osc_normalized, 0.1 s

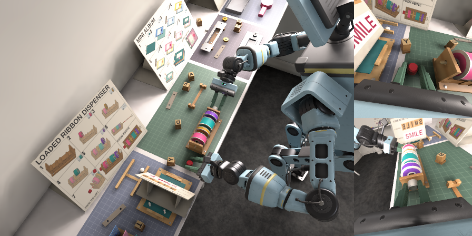R 440 293 53, -13 87 -47, 99 15 -1, 24. L 392 566 16, 85 7 -52, 8 -100 0, 33. Base. Camera 104 1071 1235, 32 -45 -84, -83 -56 -1

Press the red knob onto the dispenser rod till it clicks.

[0.000, 0.000, 0.000, 0.000, 0.000, 0.000, 0.99, 0.003, 0.002, 0.006, 0.001, 0.011, 0.001, 0.41, 0.000, 0.000, 0.000]
